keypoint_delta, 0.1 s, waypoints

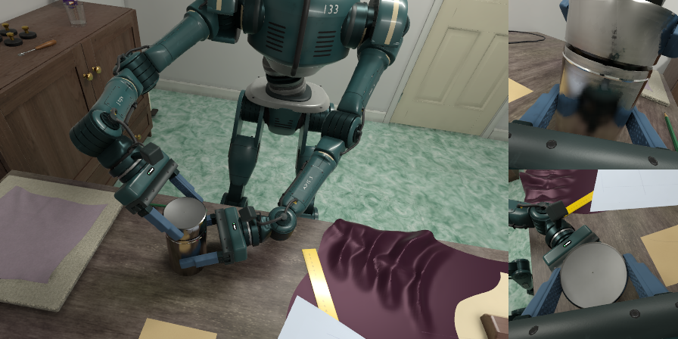R -86 460 380, 69 69 -20, -27 0 -96, 78. L -94 551 380, -97 10 -24, -24 -1 97, 79. Camera 613, 6 66 75, 100 -9 0

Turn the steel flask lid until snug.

R521501536485500386421500461 L500499501502502489498501508
